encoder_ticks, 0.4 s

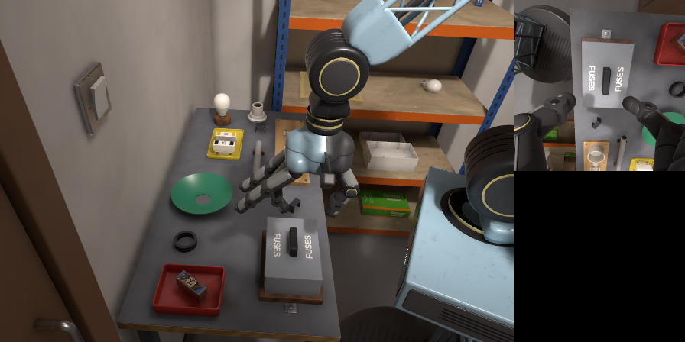R joints -5 -6 22 142 3 42 2, 370 166 193, 2 1 -100, 92 40 2, 66, tips 0 -45 176, 30 124 157, 0 44 178, -30 122 160. Torso joints 485. Camera 244 669 676, 33 -71 -62, -89 -45 3
1991,1985,2301,3661,2079,2528,2067,66,0,-45,176,30,124,157,0,44,178,-30,122,160,485

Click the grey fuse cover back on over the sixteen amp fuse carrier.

1991,1958,2292,3647,2095,2576,2044,70,0,-47,176,30,124,157,0,45,178,-30,125,156,485
